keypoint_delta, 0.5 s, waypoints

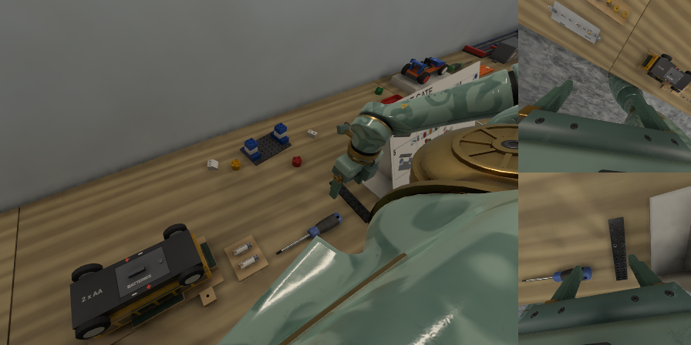R 235 523 389, 0 100 0, 85 0 53, 83. L -488 174 -118, 0 100 0, 71 0 71, 110. Base. Head -45 50. Camera 601, 0 77 64, 100 0 0

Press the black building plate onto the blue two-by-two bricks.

R521508497498500507505498495 L500500500499500500500500500 B500500500 E501500
